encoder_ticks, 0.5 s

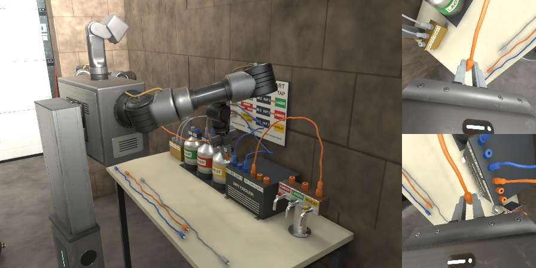R joints 109 40 -114 133 -69 -13 114, 463 -243 278, 28 5 -96, 88 -40 23, 15. L joints 102 66 -103 129 -73 -11 76, 460 379 275, 31 -7 -95, -92 -28 -28, 15. Torso joints 850. Base. Camera -465 -1132 785, 63 71 -30, 74 -67 -2
3293,2498,750,3556,1267,1904,3341,15,3208,2805,875,3510,1216,1918,2917,15,850,0,0,2048

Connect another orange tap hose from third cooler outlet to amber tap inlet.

3293,2498,750,3557,1267,1903,3341,0,3207,2805,875,3509,1218,1918,2915,0,850,-28,2,1940
